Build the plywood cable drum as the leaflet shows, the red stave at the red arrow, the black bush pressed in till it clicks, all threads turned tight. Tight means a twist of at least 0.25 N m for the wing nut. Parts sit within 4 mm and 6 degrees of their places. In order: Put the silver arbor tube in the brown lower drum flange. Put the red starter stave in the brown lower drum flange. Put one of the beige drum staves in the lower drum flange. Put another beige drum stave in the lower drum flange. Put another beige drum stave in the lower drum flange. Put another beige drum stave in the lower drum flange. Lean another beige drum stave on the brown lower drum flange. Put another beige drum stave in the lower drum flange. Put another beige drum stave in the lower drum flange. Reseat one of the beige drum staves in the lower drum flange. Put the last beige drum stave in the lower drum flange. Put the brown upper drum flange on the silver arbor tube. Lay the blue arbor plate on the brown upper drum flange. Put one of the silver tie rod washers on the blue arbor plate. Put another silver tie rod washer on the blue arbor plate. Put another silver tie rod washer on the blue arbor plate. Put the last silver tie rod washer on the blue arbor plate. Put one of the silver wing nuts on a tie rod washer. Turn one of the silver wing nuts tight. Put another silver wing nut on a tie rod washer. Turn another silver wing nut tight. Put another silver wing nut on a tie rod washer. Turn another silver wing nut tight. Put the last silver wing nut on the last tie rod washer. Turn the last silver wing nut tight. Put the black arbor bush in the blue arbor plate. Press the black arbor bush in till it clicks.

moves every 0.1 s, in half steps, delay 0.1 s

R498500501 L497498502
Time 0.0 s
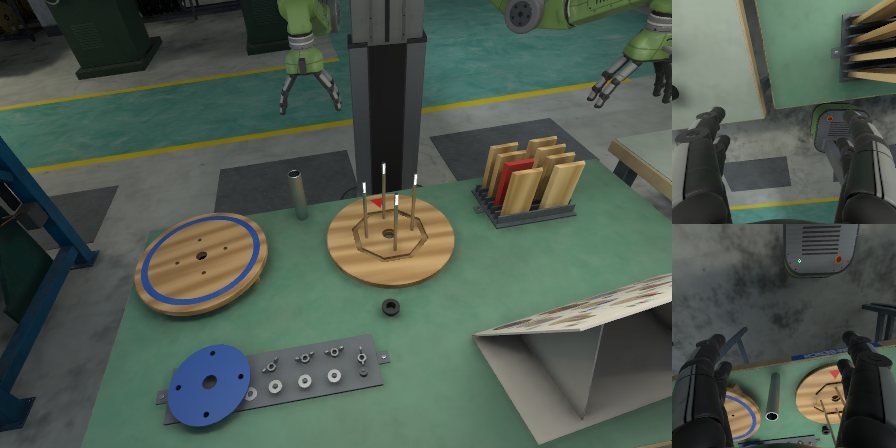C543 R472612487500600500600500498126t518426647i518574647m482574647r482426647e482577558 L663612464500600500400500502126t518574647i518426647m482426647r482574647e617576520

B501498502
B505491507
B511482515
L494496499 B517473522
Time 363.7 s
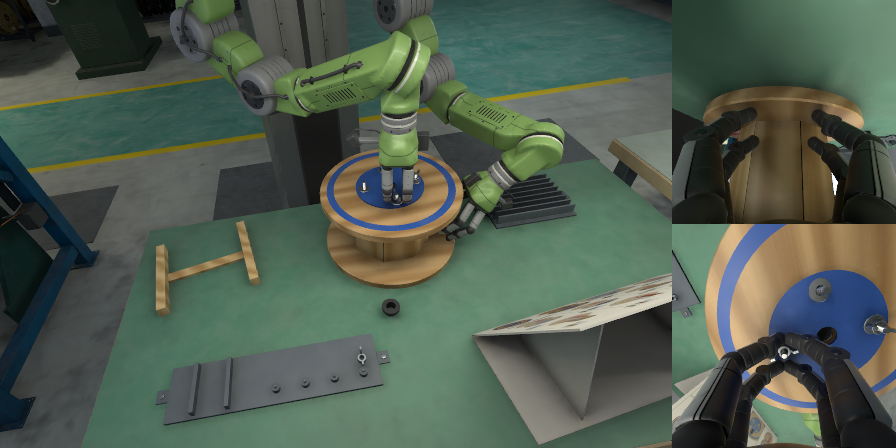C543 R519619396500600500511500599000t519495647i518508647m482506647r482493646e457576438 L547653411431572498504501400060t518538646i518462647m482462647r482538647e545594473

R498500501500532500500m500496498
R500498500500552500500
R500500500500560500500
R500500500500552500500
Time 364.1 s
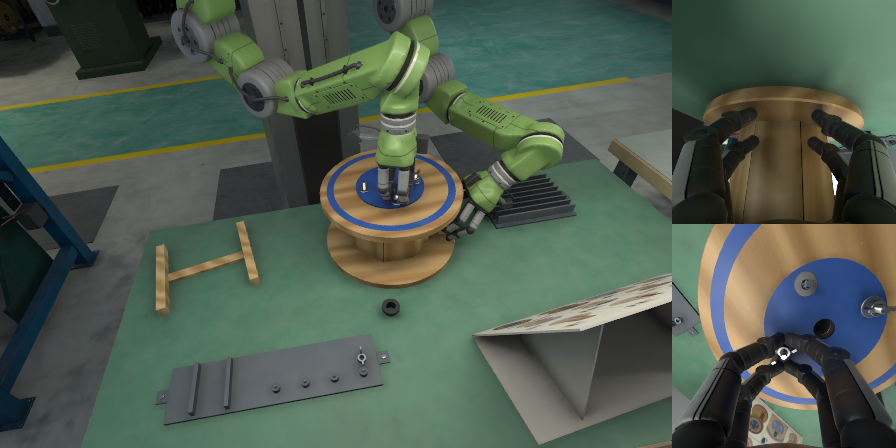C543 R519618396500600500542500591000t519495646i518507647m482506647r482494646e458578437 L547653411431572498504501400060t518538646i518462647m482462647r482538647e545594473

R500500500500530500500i500496498
R500500500t500503498
Lt501501501
Li500501500
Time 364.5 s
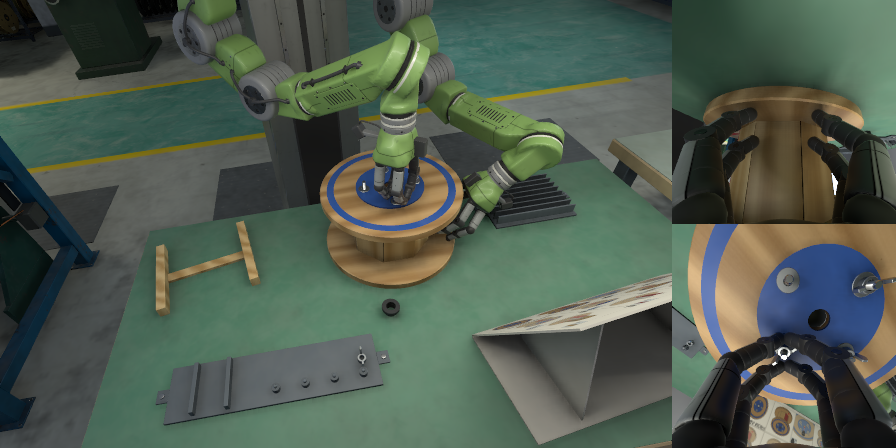C543 R519618396500600500553500585000t519494646i518507646m482506647r482494646e458579437 L547653411431572498504501400060t518538647i518462647m482462647r482538647e545594473

R500500500500510500500m500496498
R500500500500536500500r500503499
R500500500500548500500e502508499 Lt501501500e502492499
R500500500500532500500t500503499i500497499
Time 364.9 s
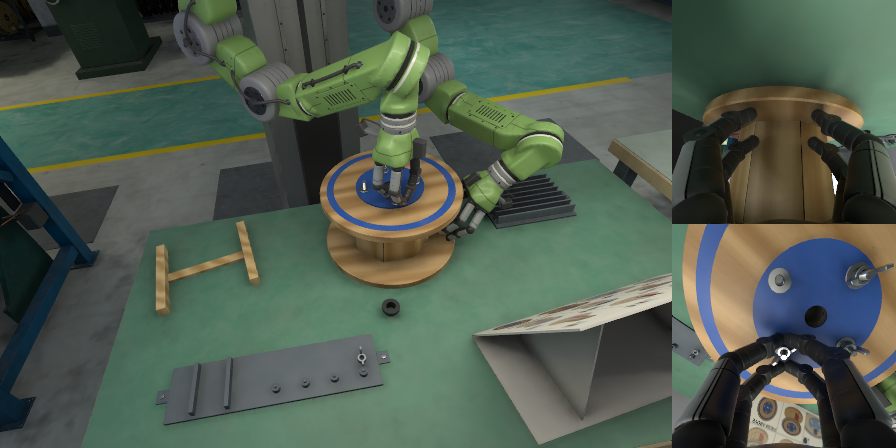C543 R519619396500600500569500573000t519494646i518507646m482506646r482494646e458580437 L547653411431572497504500400060t518538647i518462646m482462647r482538647e545594473

Rm500496498
hold
hold
R500500500500530500500i500497498e497492502 Le500504500
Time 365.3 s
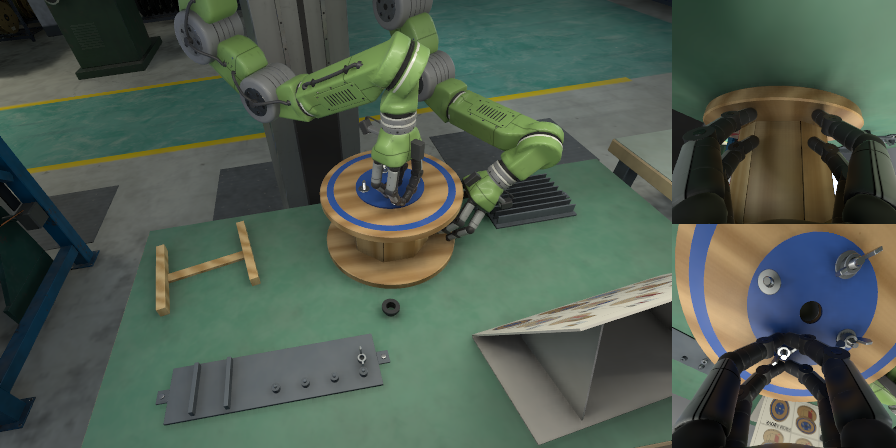C543 R519619396500600500572500570000t519494646i518507646m482507646r482494646e458580437 L547653411431572497504500400060t518538647i518462646m482462647r482538647e545593473

R500500500500552500500e497488502 Le500506500
R500500500500542500500t500502498 Li500501501
Ri500498499m500496498
Rr500502498
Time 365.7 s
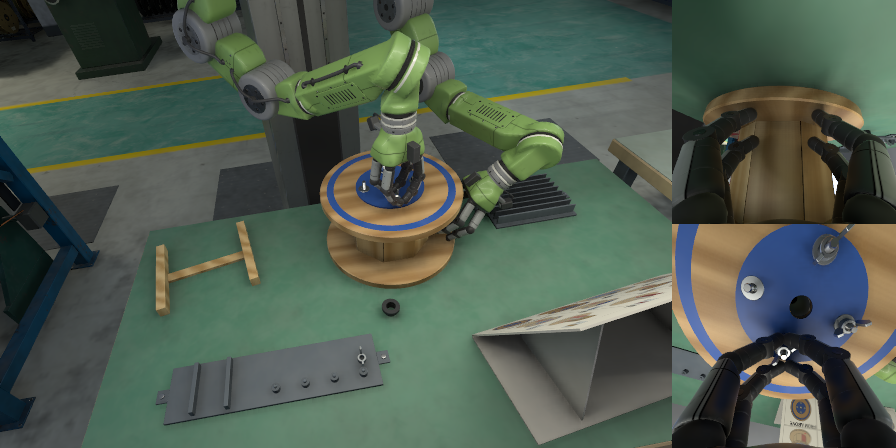C543 R519619396500600500587500550000t519493646i518506646m482507646r482494646e458578437 L547653411431572497504500400060t519538647i518462646m482462647r482538647e545594473

hold
R500500500502506499500r500502499
R500500500502528499500i500499499r500502499
R500500500500550500500e500502500 Le498504501
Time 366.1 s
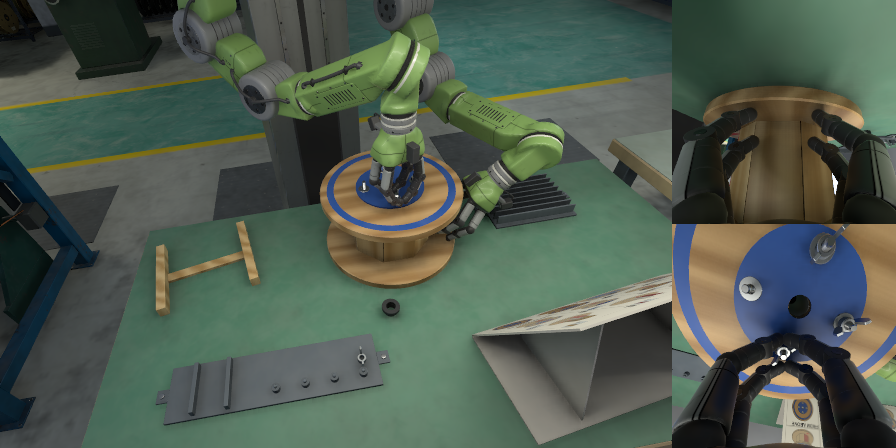C543 R519619396501600500590499543000t519493646i518506645m482507646r482494645e458579437 L547653411431572498504500400060t519538647i518462647m482462647r482538647e545594473

R500500500500562500500
R500500500500562500500m500497498
R500500500500542500500
hold
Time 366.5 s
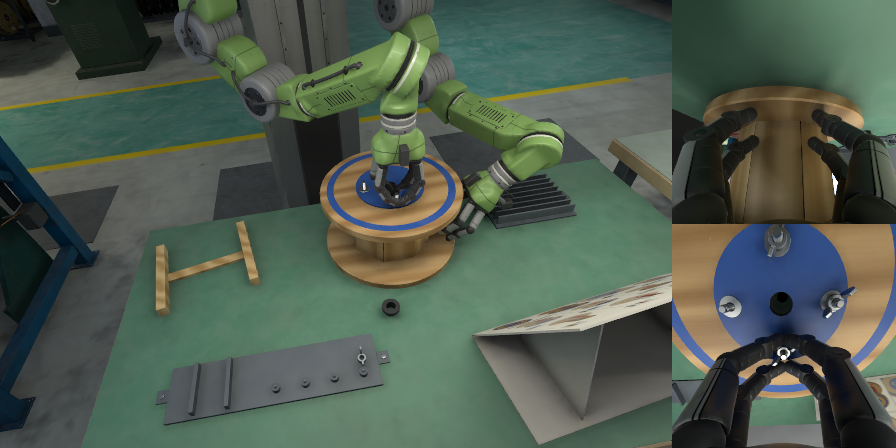C543 R519619396500600500600500507000t519493646i518506645m482507646r482495645e458580437 L547653411431572498504500400060t519538647i518462647m482462647r482538647e545594473

hold
Rt500502499r500501500
hold
R500500500500506500500
